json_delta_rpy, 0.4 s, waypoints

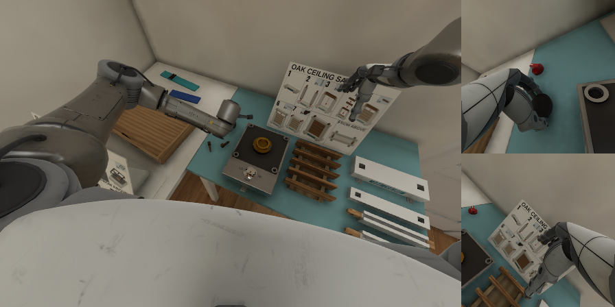R 541 -279 316, 0 0 -100, 100 0 0, 104, tips 9 -10 133, 25 112 135, 7 113 135, -11 113 131. L 632 101 17, 0 0 -100, -96 -26 0, 52, tips 13 -16 134, 26 -84 135, 7 -84 135, -11 -44 65. Base. Head 10 62. Camera 119 10 665, 46 8 -88, 18 -98 0

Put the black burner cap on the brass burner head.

{"right": {"position": {"x": -0.1, "y": -0.2, "z": -0.1}, "rotation": {"roll": -0.1, "pitch": 0.0, "yaw": 0.0}}, "left": {"position": {"x": -0.1, "y": 0.0, "z": 9.2}, "grip": 0.36, "thumb": {"thumb_x": 0.8, "thumb_y": -14.3, "thumb_z": -1.8}, "index": {"index_x": -1.0, "index_y": 8.9, "index_z": -1.0}, "middle": {"middle_x": 0.0, "middle_y": 8.2, "middle_z": -1.7}, "ring": {"ring_x": 0.0, "ring_y": -1.2, "ring_z": -4.0}}, "head": {"pan": 0.1, "tilt": 0.0}}
